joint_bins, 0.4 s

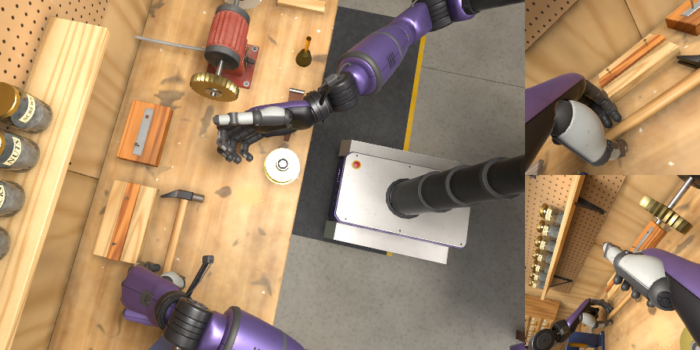R joints 31 19 -56 103 -3 -27 145, 766 150 213, 21 97 7, 93 -18 -31, 0, tips 113 167 139, 41 141 184, 8 147 194, -23 137 185, -55 120 159. L joints 43 33 -27 75 34 -67 14, 950 504 26, 0 0 -100, -100 0 0, 44, tips 27 -45 217, 41 -115 219, 11 -115 219, -17 -71 116, -37 -68 105. Torso joints 582. Camera 688 295 1077, 3 -15 -99, -98 -21 0

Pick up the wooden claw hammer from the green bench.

128 128 128 128 128 128 128 0 128 128 128 128 128 128 128 128 128 128 128 128 128 128 128 128 128 128 128 128 128 128 47 128 126 128 128 133 128 128 133 128 128 128 128 128 128 128 128
